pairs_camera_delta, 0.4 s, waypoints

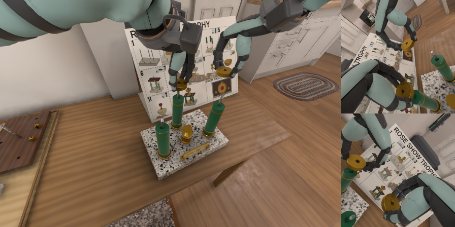R 129 -109 300, -1 66 76, -45 -68 58, 28, tips 12 14 105, 20 55 106, 5 54 106. L 24 -77 294, 3 67 74, -55 63 -55, 30, tips 12 -12 105, 20 -54 106, 5 -55 105. Base. Head 0 21. Camera 368, 0 -67 -74

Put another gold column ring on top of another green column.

R: position x=+0 y=+0 z=+0 grip=-14 thumb thumb_x=+2 thumb_y=+17 thumb_z=-3 index index_x=-1 index_y=-10 index_z=-3 middle middle_x=+0 middle_y=-7 middle_z=-2 | L: position x=+0 y=+6 z=+8 rotation rx=-0.2 ry=+0.0 rz=+0.0 grip=-15 thumb thumb_x=+0 thumb_y=-12 thumb_z=-1 index index_x=-1 index_y=+5 index_z=-1 middle middle_x=+0 middle_y=+6 middle_z=-2 | base forward=+0 left=+0 turn_left=+0.0
